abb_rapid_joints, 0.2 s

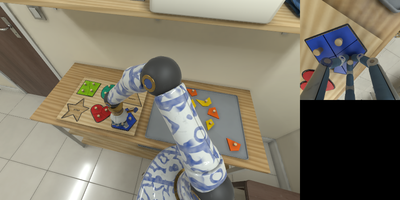R joints -42 44 19 104 -23 36 -103, 312 388 795, 0 -1 -100, -100 3 0, 9, tips 0 -12 146, 11 6 146, -11 6 146. Torso joints 513. Base. Camera 11 165 1527, 56 11 -82, 20 -98 0
MoveAbsJ [-42.3,44.5,19.2,103.7,-23.3,36.2,-102.7], vmax, fine, tool0;
g_MoveTo 8.6;
Set_thumb [0.0,-11.7,146.2];
Set_index [10.8,6.3,146.1];
Set_middle [-11.2,6.1,146.3];
Set_torso [513.3];
Set_base [0.0,0.0,0.0];

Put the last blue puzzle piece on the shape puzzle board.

MoveAbsJ [-42.3,44.5,19.2,103.7,-23.3,36.1,-102.7], vmax, fine, tool0;
g_MoveTo 11.6;
Set_thumb [0.0,-13.9,146.4];
Set_index [12.1,7.5,146.2];
Set_middle [-12.4,7.3,146.4];
